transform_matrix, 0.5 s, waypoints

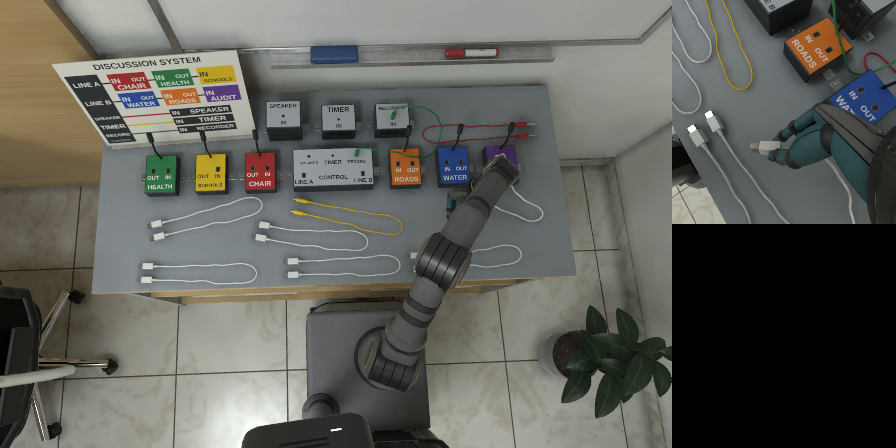R 398 -201 69, -70 8 -71, 69 33 -64, 2, tips 12 28 105, 17 47 107, 5 38 53. Base. Camera 113 136 1280, 23 -2 -97, -4 -100 2
matrix: -0.188 0.693 -0.696 0.398 0.940 0.332 0.077 -0.201 0.284 -0.640 -0.714 0.069; gripper: 0.002; thumb: 0.012 0.028 0.105; index: 0.017 0.047 0.107; middle: 0.005 0.038 0.053
base: 0.000 0.000 0.000

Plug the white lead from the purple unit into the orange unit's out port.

matrix: -0.397 0.717 -0.574 0.437 0.894 0.158 -0.420 -0.180 -0.211 -0.679 -0.703 0.087; gripper: 0.000; thumb: 0.017 0.043 0.100; index: 0.016 0.030 0.100; middle: 0.005 0.037 0.053
